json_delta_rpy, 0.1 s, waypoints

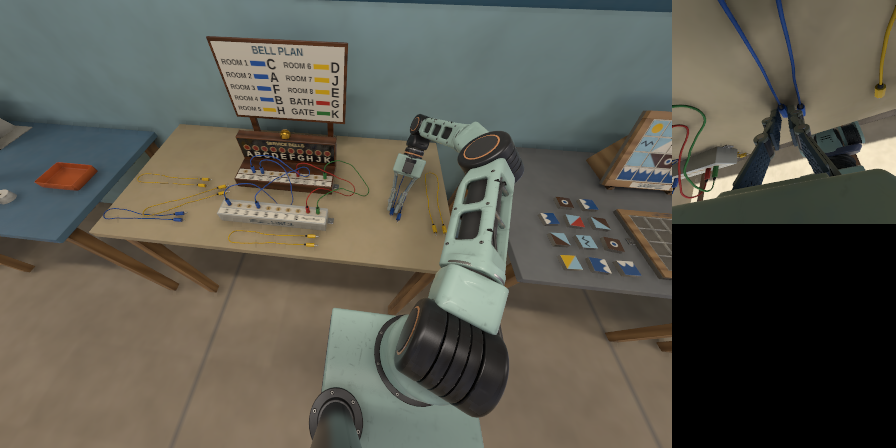R 522 -6 27, -60 19 -78, -30 -96 0, 13. Base. Camera -10 144 687, 54 7 -84, 13 -99 0

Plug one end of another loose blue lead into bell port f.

{"arm": {"position": {"x": 0.3, "y": -0.6, "z": 1.0}, "rotation": {"roll": 0.0, "pitch": 0.4, "yaw": 0.7}, "grip": 0.00}, "base": {"forward": -0.2, "left": 0.3, "turn_left": 0.0}}
